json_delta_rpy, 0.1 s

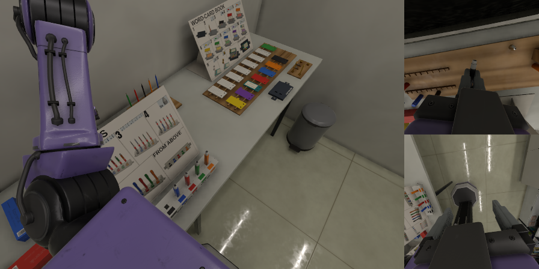R 380 -187 416, 0 0 -100, 0 -100 0, 94. L 227 649 66, -1 -2 -100, 92 -40 0, 11. Base. Head 36 54. Camera 109 44 674, 48 35 -81, 59 -81 0

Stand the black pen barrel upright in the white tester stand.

{"left": {"position": {"x": 1.7, "y": -14.6, "z": 21.8}, "rotation": {"roll": -3.3, "pitch": 0.0, "yaw": -6.5}, "grip": 0.00}}
